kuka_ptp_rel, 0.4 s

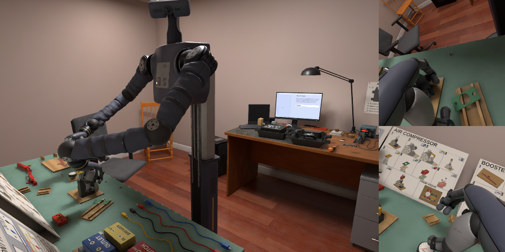R joints 6 60 -39 91 -19 16 89, 499 -280 983, 29 51 -81, 83 29 47, 46, tips 15 16 124, 24 77 126, 7 77 126, -10 40 66, -21 39 60. L joints 45 15 -61 62 83 -84 -98, 471 49 927, 0 0 -100, 66 75 0, 27, tips 16 -18 106, 16 -76 107, 6 -44 74, -10 -40 66, -21 -39 59. Torso joints 906. Base. Camera 637 977 1383, -54 -81 -23, -83 56 -2

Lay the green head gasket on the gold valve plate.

R: GRIP(46.3)
L: PTP_REL {A1 -0.29, A2 -0.05, A3 -0.03, A4 -0.25, A5 -0.07, A6 0.20, A7 -0.78}
